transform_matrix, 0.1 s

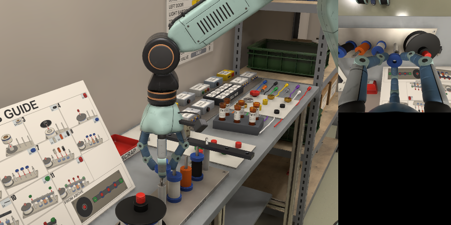R 365 200 122, -1 1 -100, 48 88 0, 30, tips 0 -23 146, 20 11 146, -19 11 146. Base. Camera -57 858 543, 49 -80 -35, -85 -52 0
matrix: -0.876 0.483 -0.007 0.365 0.483 0.876 0.006 0.200 0.009 0.002 -1.000 0.122; gripper: 0.030; thumb: 0.000 -0.023 0.146; index: 0.020 0.011 0.146; middle: -0.019 0.011 0.146
base: 0.000 0.000 0.000

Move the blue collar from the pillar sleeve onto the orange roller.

matrix: -0.876 0.483 -0.007 0.366 0.482 0.876 0.006 0.169 0.009 0.002 -1.000 0.122; gripper: 0.015; thumb: 0.000 -0.012 0.141; index: 0.004 0.002 0.138; middle: -0.004 0.002 0.138
